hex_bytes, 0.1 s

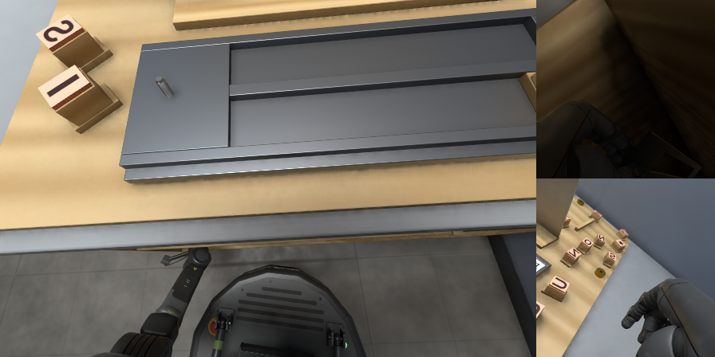R 401 30 59, -4 98 20, -10 -20 97, 25, tips 15 19 125, 15 74 125, 6 43 74, -10 40 66, -22 39 60. L -337 843 153, -20 6 98, 14 -99 9, 0, tips 21 -39 123, 23 -54 125, 6 -49 123, -10 -43 56, -22 -42 51. Base. Head 7 42. Camera 1005, -6 94 33, 100 6 0

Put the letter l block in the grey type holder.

800800800800800800BCF8008008008008008008008008008008008008008008008078007E4800800800FF8800800800800800800800800800800800800800800800800800800800800
